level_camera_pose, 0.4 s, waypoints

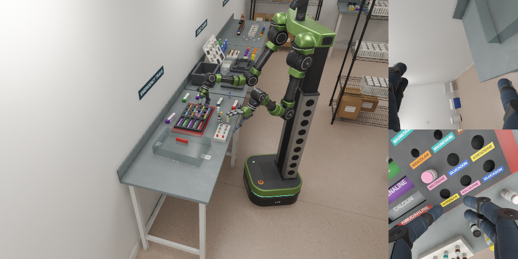R 56 1238 1925, 1 100 1, 72 -1 70, 29, tips 0 -24 145, 12 22 147, -12 23 147. L 218 1047 1427, -83 33 -46, 30 94 13, 126, tips 0 75 145, 12 -74 147, -12 -74 147. Base. Camera 1364, -1 61 79, 100 2 0
R514809731501600501572499570029t500500500i500500500m500500500 L554762607417533454530594513126t500500500i500500500m500500500 B500500500

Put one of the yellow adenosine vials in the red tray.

R544814732500600500572500570029i500501500
